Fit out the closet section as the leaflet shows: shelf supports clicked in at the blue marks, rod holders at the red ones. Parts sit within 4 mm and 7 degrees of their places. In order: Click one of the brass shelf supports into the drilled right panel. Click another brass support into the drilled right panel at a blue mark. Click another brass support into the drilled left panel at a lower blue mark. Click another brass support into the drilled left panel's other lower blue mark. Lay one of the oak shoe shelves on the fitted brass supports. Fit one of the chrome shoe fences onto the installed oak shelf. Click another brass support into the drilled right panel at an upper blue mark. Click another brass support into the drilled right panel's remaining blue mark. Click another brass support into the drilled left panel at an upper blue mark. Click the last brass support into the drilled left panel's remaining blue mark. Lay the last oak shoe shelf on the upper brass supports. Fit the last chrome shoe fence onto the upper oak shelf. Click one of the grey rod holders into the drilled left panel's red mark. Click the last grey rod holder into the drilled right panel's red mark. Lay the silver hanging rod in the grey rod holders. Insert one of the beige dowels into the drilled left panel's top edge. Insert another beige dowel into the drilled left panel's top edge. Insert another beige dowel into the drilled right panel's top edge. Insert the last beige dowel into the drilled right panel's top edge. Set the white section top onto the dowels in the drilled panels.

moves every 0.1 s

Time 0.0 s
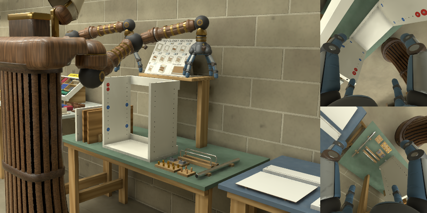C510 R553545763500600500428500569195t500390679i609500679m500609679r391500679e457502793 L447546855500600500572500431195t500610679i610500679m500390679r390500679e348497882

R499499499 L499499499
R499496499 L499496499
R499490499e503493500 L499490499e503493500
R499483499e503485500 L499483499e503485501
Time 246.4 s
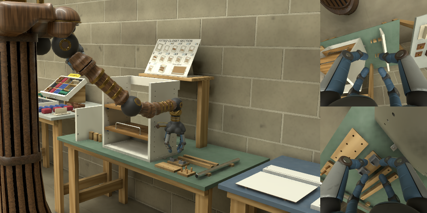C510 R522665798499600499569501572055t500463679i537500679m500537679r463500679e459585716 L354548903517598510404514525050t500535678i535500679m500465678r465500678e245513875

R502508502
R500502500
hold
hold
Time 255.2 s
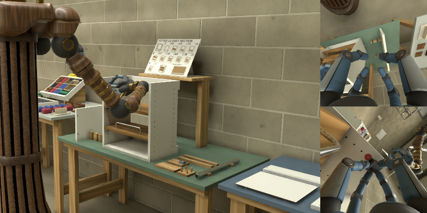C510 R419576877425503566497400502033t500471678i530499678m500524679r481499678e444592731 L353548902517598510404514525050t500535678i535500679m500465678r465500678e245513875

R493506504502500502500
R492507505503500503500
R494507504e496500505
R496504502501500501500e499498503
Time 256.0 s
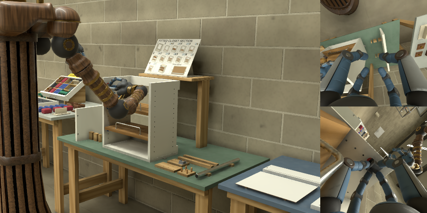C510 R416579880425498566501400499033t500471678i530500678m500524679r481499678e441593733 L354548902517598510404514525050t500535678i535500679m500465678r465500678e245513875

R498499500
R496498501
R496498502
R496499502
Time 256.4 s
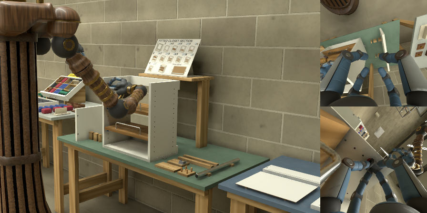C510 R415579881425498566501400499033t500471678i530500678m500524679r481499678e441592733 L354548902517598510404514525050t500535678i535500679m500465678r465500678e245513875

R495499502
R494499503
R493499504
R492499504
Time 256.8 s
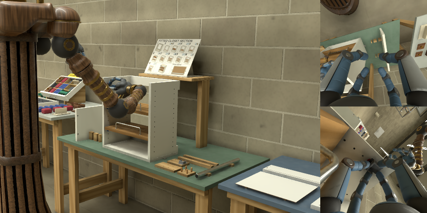C510 R414579881425498566501400499033t500471678i530499678m501523679r481499678e441592734 L354548902517598510404514525050t500535678i535500679m500465678r465500678e245513875

R491499505
R490499506t501522489m503458467
R491499506
R490499507t500525486i465501479m499464476r532501477
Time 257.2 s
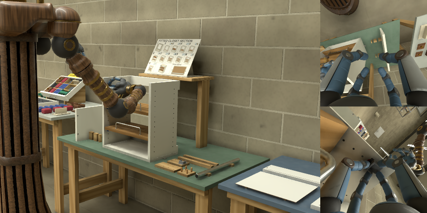C510 R413579882425498566501400499033t500471678i530499678m501523679r481499678e440592735 L354548902517598510404514525050t500535678i535500679m500465678r465500678e245513875

R488499509
R499499499 B500500500
hold
hold
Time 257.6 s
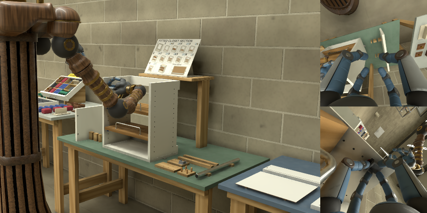C510 R413579882425498566501400499033t500471678i530500678m500524679r482499678e440592735 L353549903517598510404514525050t500535678i535500679m500465678r465500678e245513875

R498499500
hold
hold
R499499499
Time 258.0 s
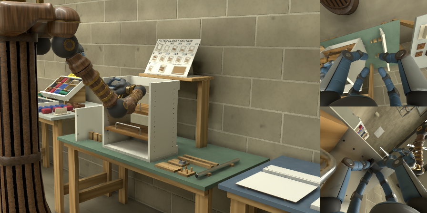C510 R413579882425498566501400499033t500471678i530500678m500524679r481499678e440592735 L354548902517598510404514525050t500535678i535500679m500465678r465500678e245513875

R500499497
R501499496
R502499496
hold
hold
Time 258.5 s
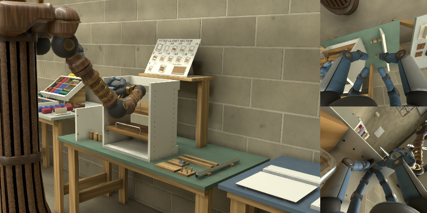C510 R413579882425498566501400498033t500471678i530500678m500524679r481500678e440593734 L353548903517598510404514525050t500535678i535500679m500465678r465500678e245513875

R501499497t500512494i481500491m500480489r517500490
Rt500499500i499500500m500499500r501500500
Ri501500500m500501500r499500500
Rt500498500i501500500m500502500r499500500
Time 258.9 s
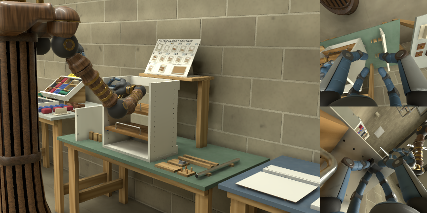C510 R413579882425498566501400499035t500470678i532500679m500524679r479500679e440593734 L354548902517598510404514525050t500535678i535500679m500465678r465500678e245513875

Rt500498500i501500499m500503500r499500499
Rt500497500i502500499m500504500r498500499
Rt500492500i508500499m500512499r487500499
Rt500494501m500511500r485500501
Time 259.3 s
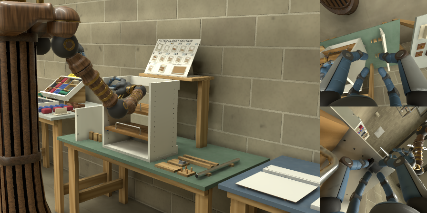C510 R414579881425498566501400499044t500465678i535500678m500529679r476500678e440592734 L354548902517598510404514525050t500535678i535500679m500465678r465500678e245513875

R500499498t500497500i504500500m500508500
R501499497i499500501
R504498494t500501500
R507498491
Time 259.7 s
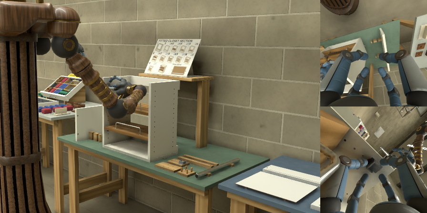C510 R415579881425498566501400499055t500463678i539500679m500537679r464500679e440593733 L354548902517598510404514525050t500535678i535500679m500465678r465500678e245513875

R512497488
R514496484500501499500r499500500
R507490476496503494500
R497485468492504488500e514504471
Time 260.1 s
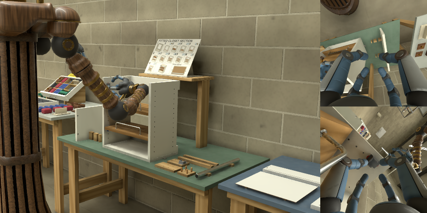C510 R419577874427503568497400501055t500463679i538500679m500537679r463500679e442595727 L354548902517598510404514525050t500535678i535500679m500465678r465500678e245513875

R492487459490505484500e515503466
R492494452488505483500
R500505448489504486500
R510516447491502490500
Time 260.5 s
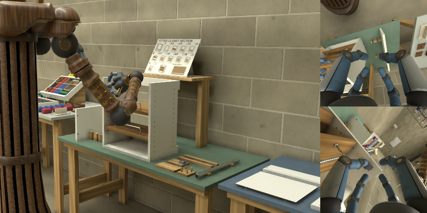C510 R418576854437530572475405519055t500463679i538500679m500537679r463500679e445599710 L354548902517598510404514525050t500535678i535500679m500465678r465500678e245513875

R516522448492501492500e494511466
R519524449493500493500
R521525449493500494500
R519524453493499495500
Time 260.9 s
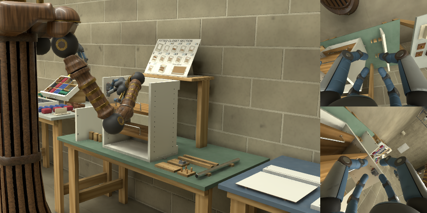C510 R426587831444544570466410529055t500463679i538500679m500537679r463500679e437606694 L354548902517598510404514525050t500535678i535500679m500465678r465500678e245513875

R511515471
R503505490498499499500
hold
hold
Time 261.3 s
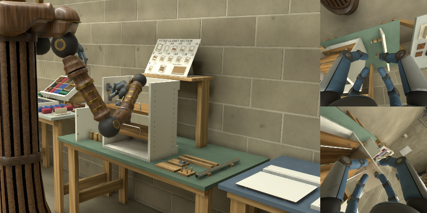C510 R429591824445548568464412532055t500463679i538500679m500537679r463500679e434607691 L354548902517598510404514525050t500535678i535500679m500465678r465500678e245513875

hold
R500499498
R506505487499500499500
R516517468496500496500e492505484
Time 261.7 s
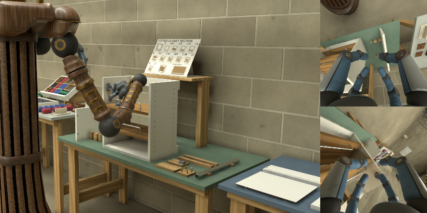C510 R430592822445549568464413533055t500463679i538500679m500537679r463500679e434608690 L354548902517598510404514525050t500535678i535500679m500465678r465500678e245513875

R523525456494500495500e488506478
R526526454493501495500e487505479
R528527456492501494500
R530529457491500493500
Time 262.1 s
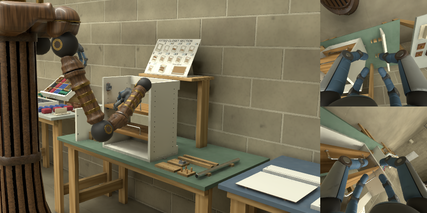C510 R441604803451559564458419542055t500463679i538500679m500537679r463500679e426611681 L354548902517598510404514525050t500535678i535500679m500465678r465500678e245513875

R532530460491499492500
R535530463490500492500
R537530466489500492500e516492483
R540530469489500491500e521489483
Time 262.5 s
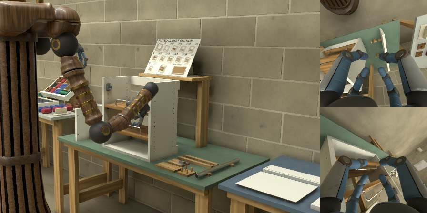C510 R457618786458572555450431552055t500463679i538500679m500537679r463500679e426610674 L354548902517598510404514525050t500535678i535500679m500465678r465500678e245513875

R543530474489500490500e524487487
R544531480488500490500e528484491
R545531486488500490500
R547531492489500490500
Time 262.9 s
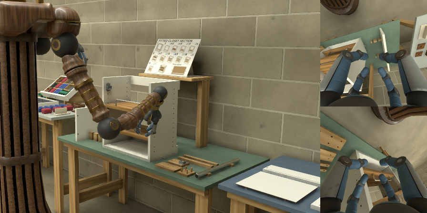C510 R474631778467584543442446561055t500463679i538500679m500537679r463500679e438604669 L354548902517598510404514525050t500535678i535500679m500465678r465500678e245513875

R548531498489499490500
R548530503489499490500
R548529506489500490500
R548529509490499490500
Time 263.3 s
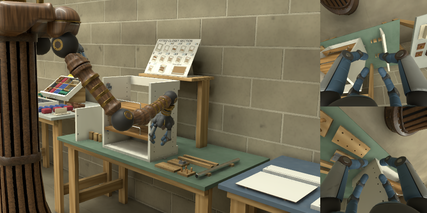C510 R499647777480595525434468568055t500463679i538500679m500537679r463500679e453594675 L354548902517598510404514525050t500535678i535500679m500465678r465500678e245513875

R548529512490499490500e532474530
R548528514490499490500e530472536
R547526515491499490500e524474542
R543525516492499491500e518475547
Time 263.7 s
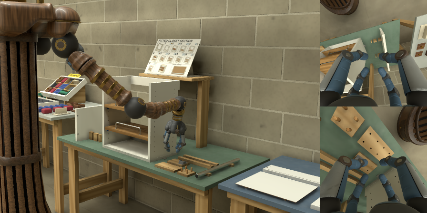C510 R522660782491599509430487570055t500463679i538500679m500537679r463500679e467581691 L354548902517598510404514525050t500535678i535500679m500465678r465500678e245513875

R535521514493500492500
R526514511495500493500
R515509506498499495500
R506504502499500497500
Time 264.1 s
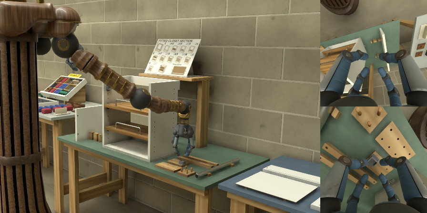C510 R534668787499600500428499570055t500463679i538500679m500537679r463500679e471574707 L354548903517598510404514525050t500535678i535500679m500465678r465500678e245513875

hold
hold
hold
hold
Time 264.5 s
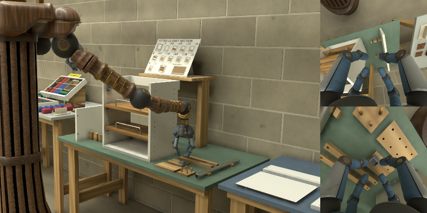C510 R535668787500600500429500570055t500463679i538500679m500537679r463500679e471574708 L354548902517598510404514525050t500535678i535500679m500465678r465500678e245513875

hold
hold
R499500500
hold
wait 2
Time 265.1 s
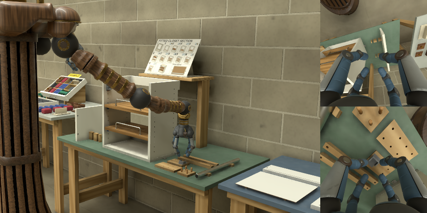C510 R535668788500600500429500570055t500463679i538500679m500537679r463500679e471574708 L354548902517598510404514525050t500535678i535500679m500465678r465500678e245513875

R499511499
R499522499501500500500
R498525499
R499522499
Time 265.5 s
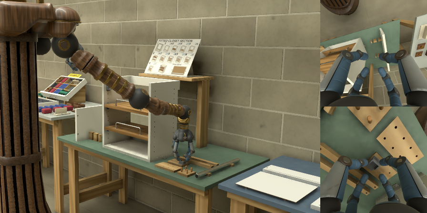C510 R534676788500600500429500570055t500463679i538500679m500537679r463500679e469575712 L354548902517598510404514525050t500535678i535500679m500465678r465500678e245513875

R499513499
hold
hold
hold
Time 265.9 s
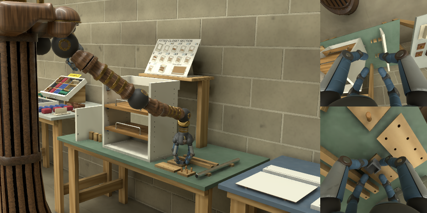C510 R534680788500600500429500570055t500463679i538500679m500537679r463500679e468575714 L354548902517598510404514525050t500535678i535500679m500465678r465500678e245513875

hold
Rt500505500i494500500m500495500r505500500
hold
Rt500505500i494500500m500495500r506500500
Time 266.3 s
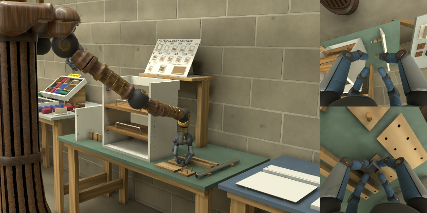C510 R534680788500600500429500570046t500467679i533500679m500533679r467500679e468575714 L354548902517598510404514525050t500535678i535500679m500465678r465500678e245513875

Rt500505500i494500500m500495500r506500500
Rt500501500i494500500m500495500r506500500
Rt500499500i493500500m500495500r506500500
Ri492500499m500494500r506500500
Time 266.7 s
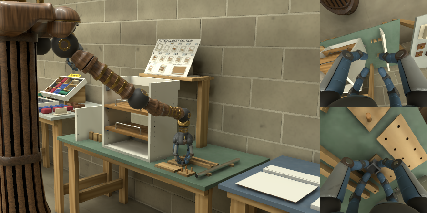C510 R534680788500600500429500570040t500468679i529500680m500528679r473500680e468575714 L354548902517598510404514525050t500535678i535500679m500465678r465500678e245513875

Ri492500499m500494500r506500500
Ri491500498m500494500r501500499
Ri496500498m500494500
Rm500494499
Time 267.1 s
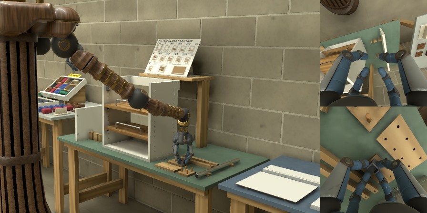C510 R534679788500600500429500570034t500467679i528500681m500522680r473499680e468575714 L354548902517598510404514525050t500535678i535500679m500465678r465500678e245513875

Rt500502499i494500497m500498499r504500498
Rt500511495i480500491m500486492r517501492
Rt500519491i467500482m500473483r529501484
Rt500525487i458500474m500465476r538501476
Rt500524487m500466476
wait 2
R500493500
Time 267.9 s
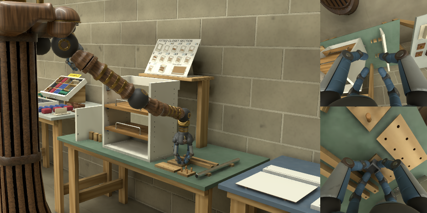C510 R534679788500600500429500570029t500471678i528500681m500520679r473500680e468575714 L354548902517598510404514525050t500535678i535500679m500465678r465500678e245513875

R500486500
R500479499
R500475497501501499500
R498475486501503496500t500521488i462500476m500469479r535500478e504503471
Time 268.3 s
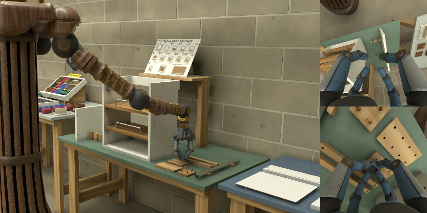C510 R534671788501600501429500571029t500471678i528500681m500520679r473500680e470575708 L354548902517598510404514525050t500535678i535500679m500465678r465500678e245513875

R497475474501505494500t500523487i459500473m500466476r538500475e500510456
R497475465502506492500e488522452
R496476459502508490500e477530452
R496476454502509488500
